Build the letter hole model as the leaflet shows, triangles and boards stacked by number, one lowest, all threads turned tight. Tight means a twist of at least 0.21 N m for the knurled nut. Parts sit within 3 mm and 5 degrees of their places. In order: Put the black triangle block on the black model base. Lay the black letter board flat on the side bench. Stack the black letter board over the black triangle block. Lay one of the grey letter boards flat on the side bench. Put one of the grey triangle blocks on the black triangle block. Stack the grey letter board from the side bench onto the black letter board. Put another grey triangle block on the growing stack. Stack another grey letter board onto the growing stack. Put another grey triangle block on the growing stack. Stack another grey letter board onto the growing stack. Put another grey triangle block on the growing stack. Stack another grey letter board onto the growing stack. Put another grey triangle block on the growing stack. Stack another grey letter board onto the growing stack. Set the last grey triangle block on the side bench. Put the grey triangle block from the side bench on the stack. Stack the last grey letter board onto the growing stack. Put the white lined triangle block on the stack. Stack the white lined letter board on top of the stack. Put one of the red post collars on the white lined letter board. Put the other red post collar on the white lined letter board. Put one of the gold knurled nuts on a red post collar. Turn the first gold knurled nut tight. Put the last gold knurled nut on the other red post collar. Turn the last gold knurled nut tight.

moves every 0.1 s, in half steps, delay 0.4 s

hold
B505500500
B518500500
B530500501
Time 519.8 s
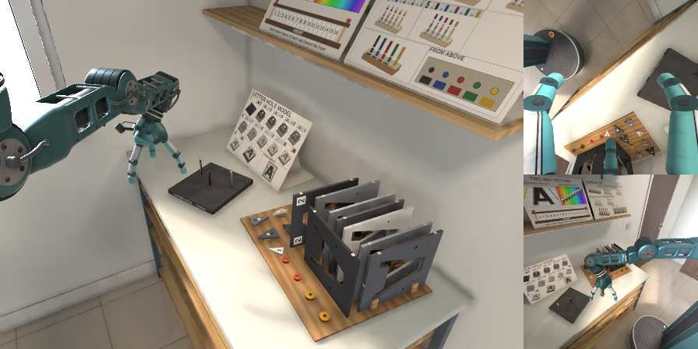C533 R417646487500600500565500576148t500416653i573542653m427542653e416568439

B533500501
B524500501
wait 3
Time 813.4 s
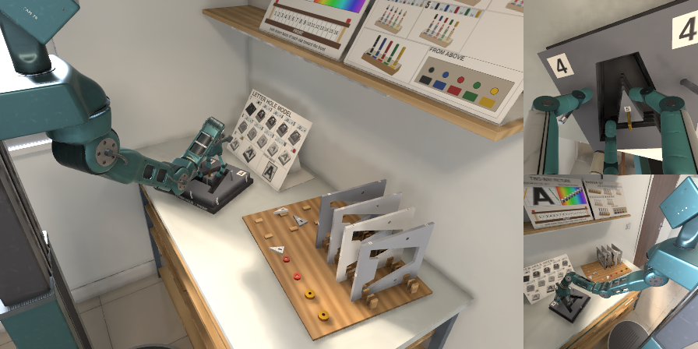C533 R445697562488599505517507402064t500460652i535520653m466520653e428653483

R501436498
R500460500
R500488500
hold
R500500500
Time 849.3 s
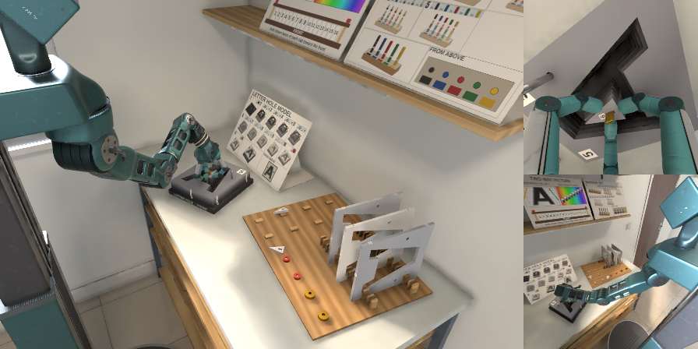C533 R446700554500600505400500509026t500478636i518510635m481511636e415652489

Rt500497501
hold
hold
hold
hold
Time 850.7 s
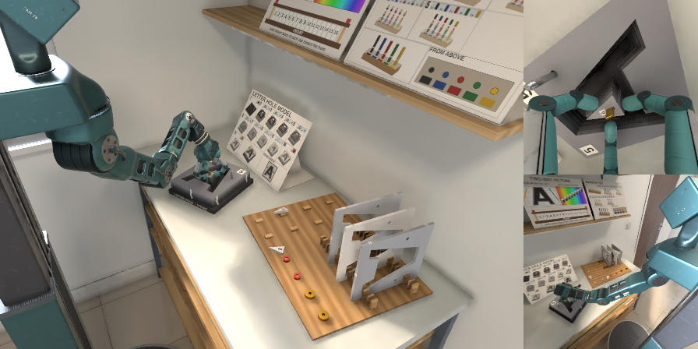C533 R446697554500600505400500509039t500472637i524514636m476514636e415652489

hold
hold
R500500500
Ri501501500
Rt500494506i506504506m495503506
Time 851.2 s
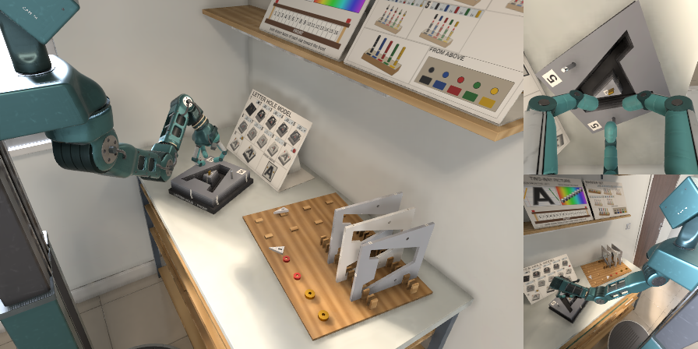C533 R446682554500600505400500509039t500472637i524514636m476514636e415648492

Rt500480514i521512515m480512515
Rt500458516i533519516m467519516
Rt500455510i538522510m462522510
Rt500469502
Rt500483498i517510498m483510498
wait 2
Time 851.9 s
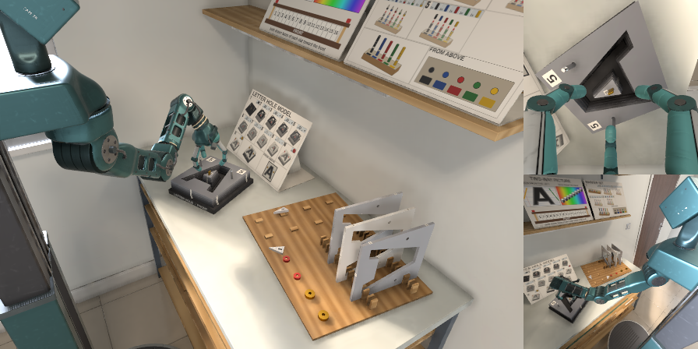C533 R446682554500600505400500509099t500441654i549528653m451528653e415648492

Rm498501500
hold
R503496499t500506500i497498500m503498500
R509478495t500512500i492496500m509495500
R520460489498504499500t500512500i489494500m510494500
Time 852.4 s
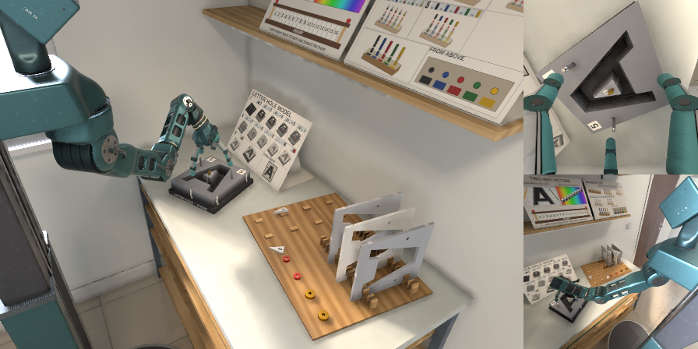C533 R446682554500600505400500509148t500415653i572542652m427542652e415648492

R554456471494512498500t500509500i490494500m510494500
R586462450492518499500t500506500i490494500m510494500
R606470439494520499500t500505500i490494500m510494500
R608478435496520500500t500505500i490494500m510494500
R607480432498522499500t500506500i490494500m510494500
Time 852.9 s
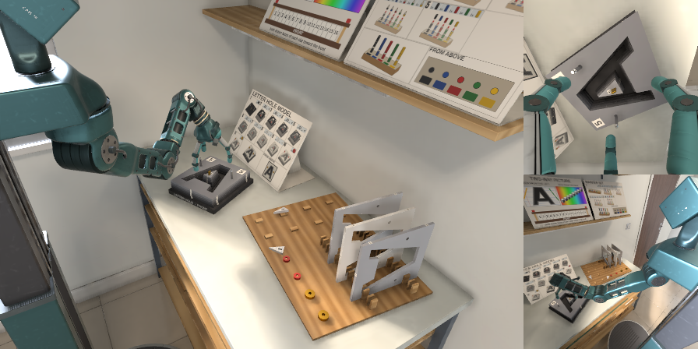C533 R449676552501600504401500511129t500428653i563536653m436537653e417647493

R605480432500522500500t500507500i490494500m510494500
R601480430500522500500t500508500i490494500m510494500
R600478427503522499500t500509500i490494500m510494500
R597478424504522500500t500509500i490494500m510494500
R594476421507522499500t500509500i490494500m510494500
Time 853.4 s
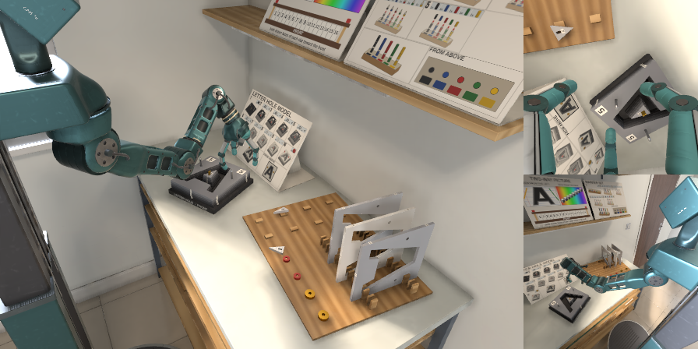C533 R480669534501600500405501532097t500438653i547527653m453527653e435643488

R592474417508522497500t500510500i489494500m511494500
R591472415510522496500t500512500i489494500m511494500
R588472416510522496500t500512500i489494500m511494500
R587472413511522494500t500513500i495497500m505497500
R584470410512522492500t500513500i495497500m505497500
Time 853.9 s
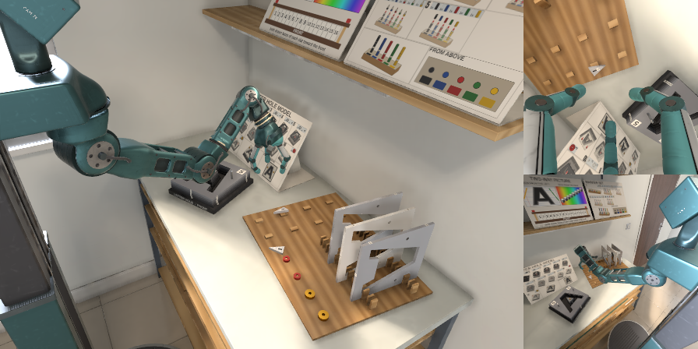C533 R504663515502600504413500549068t500451653i533519653m466519653e449641481

R580468408511520489500t500513500m504498500
R577468406512520488500t500508497i488493495m512493495
R575470406512520488500t500502500i499499500m502499500
R572470402512520488500t500502500
R568472401513520486500t500501501
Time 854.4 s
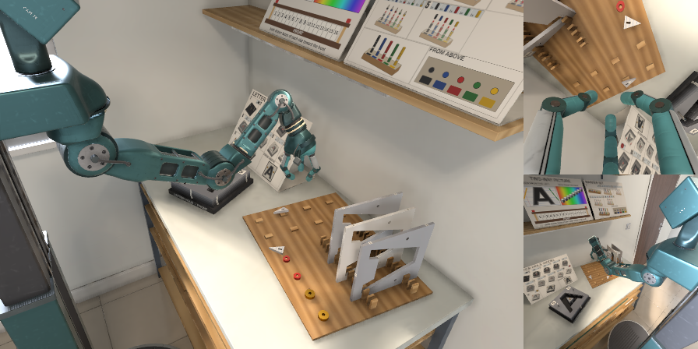C533 R528656492509599514425497566037t500470653i522513653m478513653e463637468

R564474399511520483500
R562476396511522483500
R561476393512522481500
R557478392511522479500
R552480392508522477500
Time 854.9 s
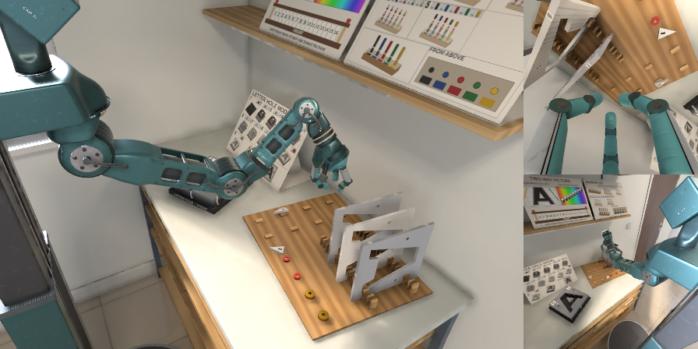C533 R550647464525594523439497579029t500477652i520511653m481511653e475632449

R547488394508520477500
R536506409504518480500
R523524430502514486500
R511534463501508492500
R503534488
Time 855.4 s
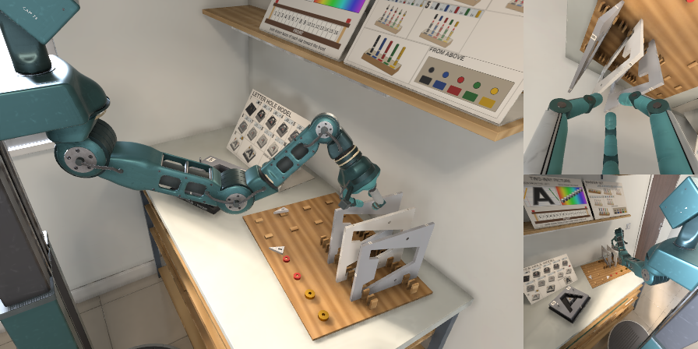C533 R565641438545586525454498589029t500477652i520511653m481511653e478631435

R500522500
hold
hold
hold
R506528502500502500500
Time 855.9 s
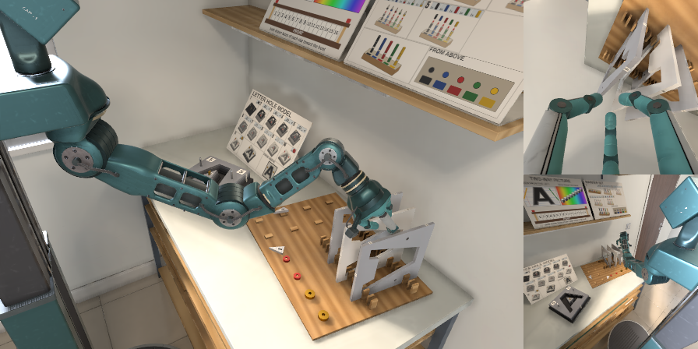C533 R570648425554581523462500592029t500477652i520511653m481511653e476637427

R512556503
R510558502497502501500
R506540502
R503526503
R502520501
R502518501
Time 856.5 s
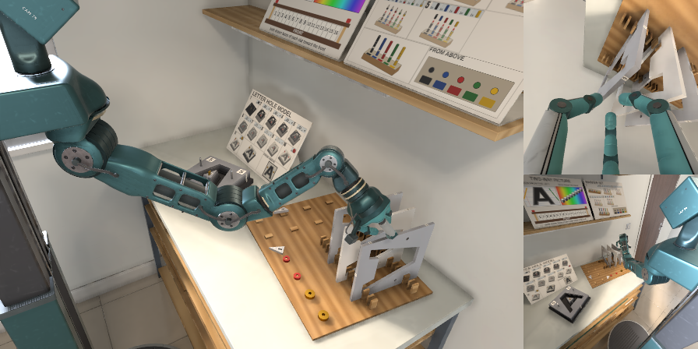C533 R571654425554581522463500593029t500477652i520511653m481511653e475638428

R502516501
hold
R502502501
R500500500
hold
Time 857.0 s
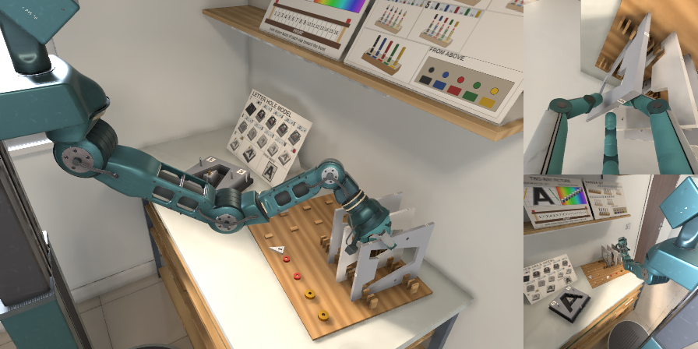C533 R572662426554581521463501593029t500477652i520511653m481511653e474641428

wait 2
Rt500505500i495497500m505497500
hold
Rt500505500i495497500m505497500
Rt500505500i495497500m505497500
Rt500505500i495497500m505497500
Rt500505500i495497500m505497500
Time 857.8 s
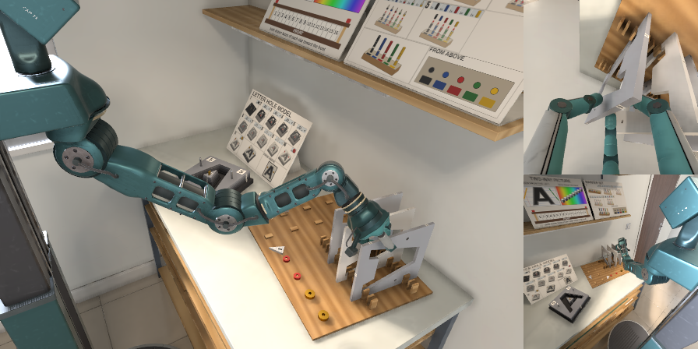C533 R573663426554581521463501593025t500479653i518510653m483510653e474641428

Rt500500499i495497499m506497499
Rt500502499i498499499m503499499
Rt500515493i484491490m517490489
Rt500528484i471483477m529483476
Rt500535475i464479465m536479464
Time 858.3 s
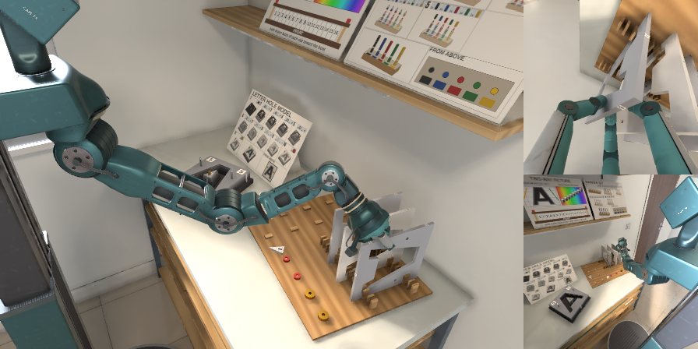C533 R573663426554581521463501593012t500485653i512507653m489507654e474641428

Rt500536474i468481468m533481467
Ri469481469m532481468
Rt500534476i467481467m531481469
Rm531481469
Ri467481466m531481469
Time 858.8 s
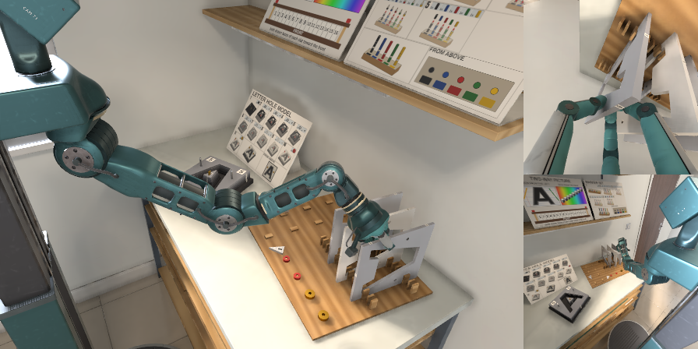C533 R573663426554581521463501593002t500485653i506503650m495503651e474641428

Ri468480466m531481470
R500494500i468480466m530481470
R500484500i468480466m530480470
R500466500i468479466m530480470
R500446500m534481465
R498448499
R497470501
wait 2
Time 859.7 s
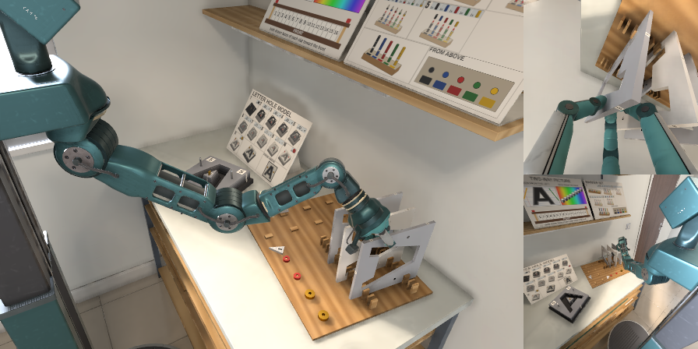C533 R573660426554581521463501593002t500485653i505503650m495503651e474640428

R500500500501500498500
hold
hold
R500476500
R498450499499500502500
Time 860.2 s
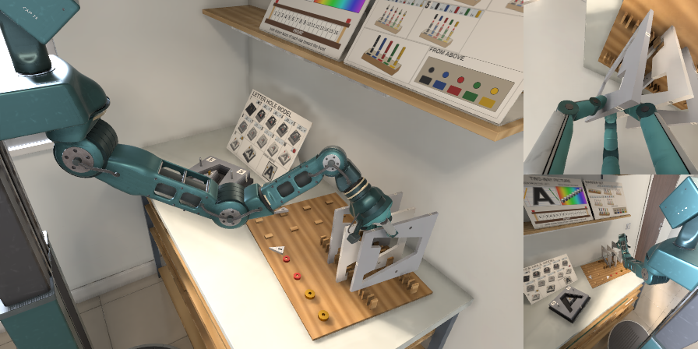C533 R573653426554581521463501593002t500485653i505503650m495503650e476637428

R491420496497498507500
R481404494494494515500
R477394492495492513500
R478392495497492507500
R478392500498494504500
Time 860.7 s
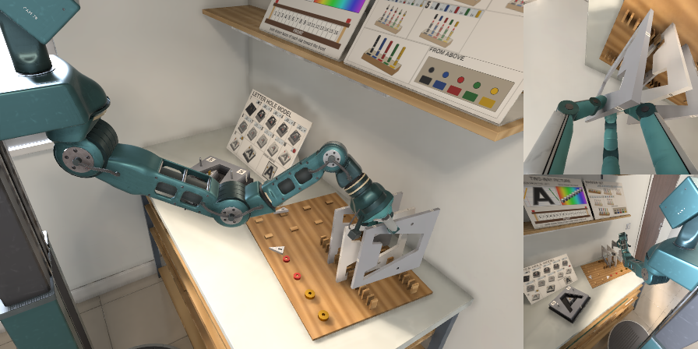C533 R572646426553582521463501593002t500485653i505503650m495503650e479631428

R478394506502494501500
R475396518509490499500
R473406528513486499500
R474440537514486504500
R479476543513486505500
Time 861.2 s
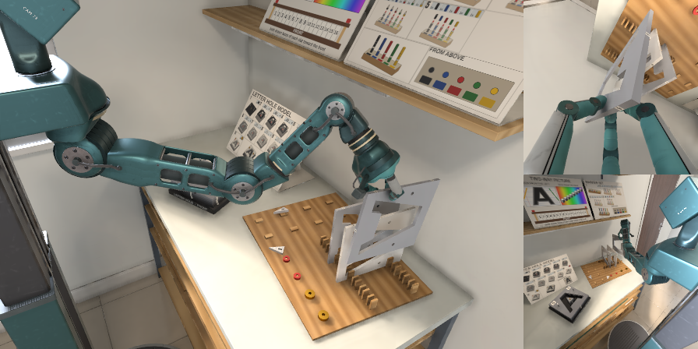C533 R566618425546587521457501590002t500485653i505503650m495503650e485612428

R484492548514484508500
R484494548514484508500
R484502548514484508500
R484510548515486506500
R486514548514486508500
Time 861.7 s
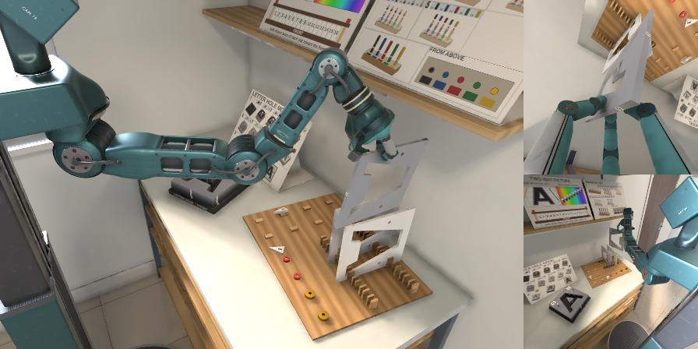C533 R560602433541585534448491585002t500485653i505503650m495503650e487603428

R487518551514486508500
R485536561519484512500
R480556574523482518500
R475568579524482521500
R472570577524484521500
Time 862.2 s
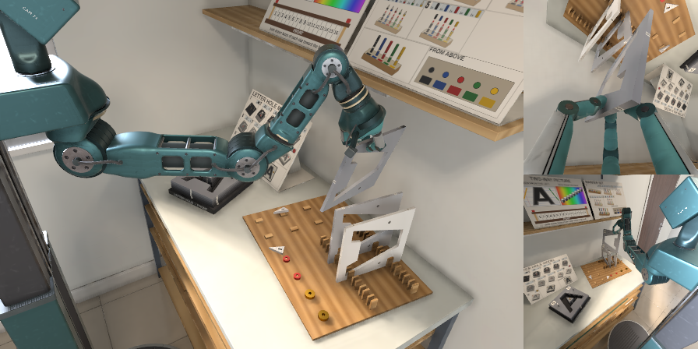C533 R556603446529582549438477575002t500485653i505503650m495503650e487603429

R469568574524488521500
R462564573526490522500
R457562575527492522500
R454560574527494522500
R449558574526494522500
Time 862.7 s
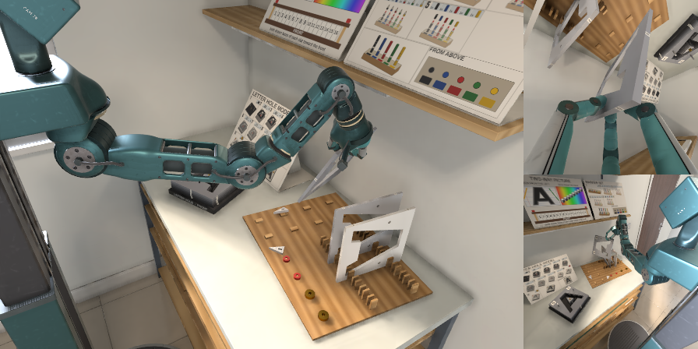C533 R549617466507574567433453558002t500485652i505503650m495503650e485612433

R444556572525494524500
R440554570525494524500
R436554569525496524500
R433552565524496525500
R431550564522496525500
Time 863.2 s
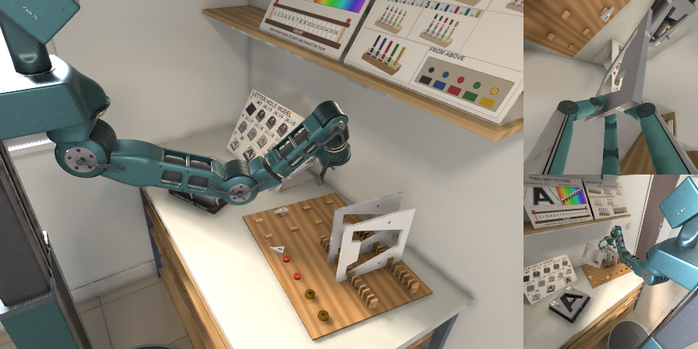C533 R537634486488555582442429540002t500485652i505503650m495503650e480627438

R429550561520498524500
R425550559520498524500
R419548557520498524500
R416548554520498524500
R416546549518500523500
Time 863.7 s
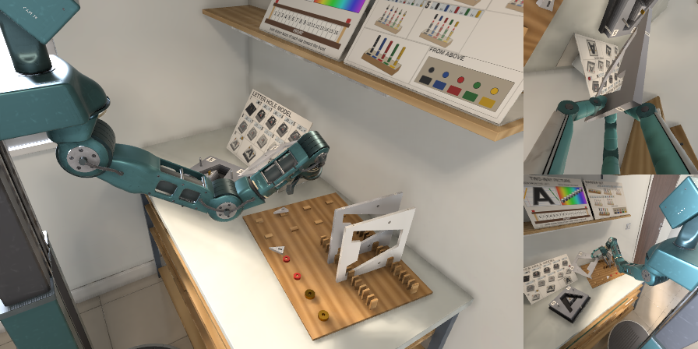C533 R517649507474530592462410519002t500485652i505503650m495503650e467648443

R415544547515500521500
R411544545514500519500
R409546542512500518500
R408546537508500517500
R409544531507500514500
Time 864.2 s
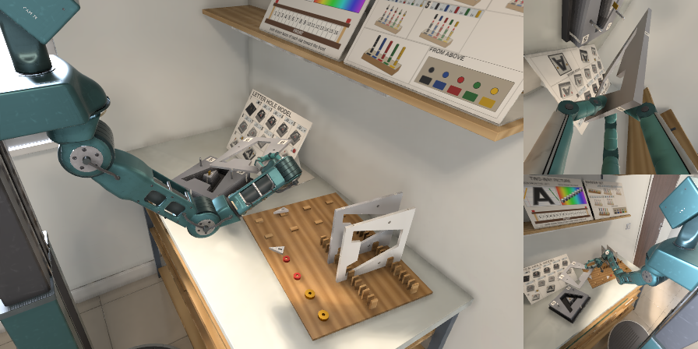C533 R497660520469510595480402504002t500485652i505503650m495503650e453661445

R418540524506502511500
R432536517502502510500
R450530509499500506500
R465522505500500504500
R481512503
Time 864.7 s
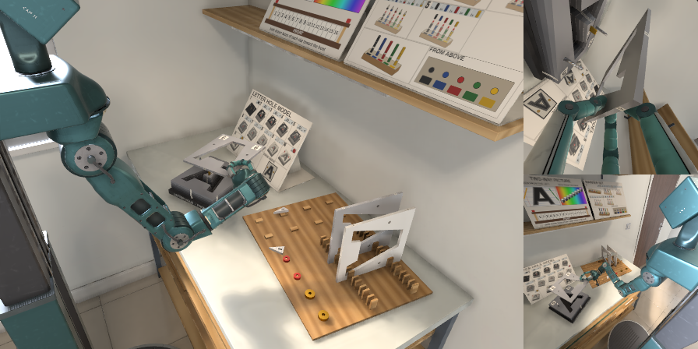C533 R472672530469497595496400495002t500485652i505503650m495503650e433672444

hold
hold
hold
R501510498492498499500
R500518500486498496500
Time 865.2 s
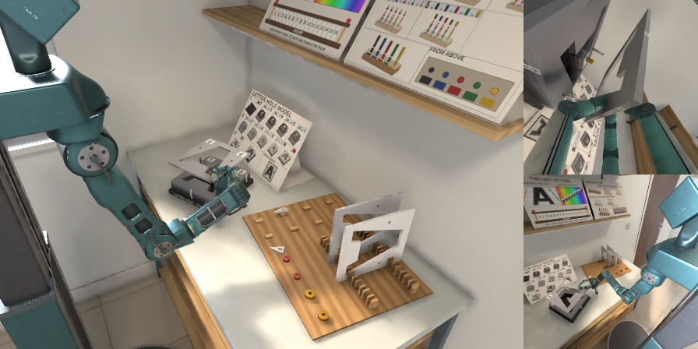C533 R460679533471494595502400495002t500485652i505503650m495503650e423676441

R500514500488498497500
hold
hold
R499502502502500501500
R497506501
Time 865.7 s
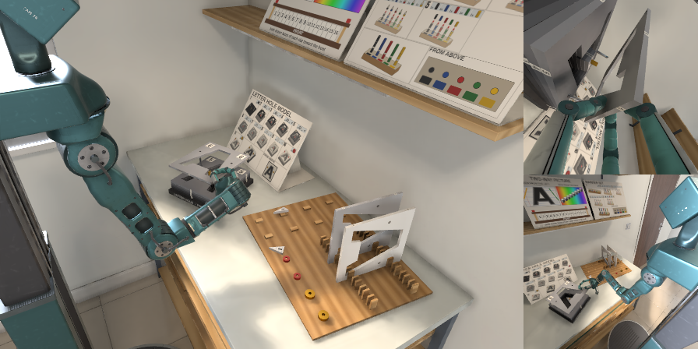C533 R460682533470501595500400501002t500485652i505503650m495503650e424676442

R497510501
R500514500
R500514500
R501514498
R500512500
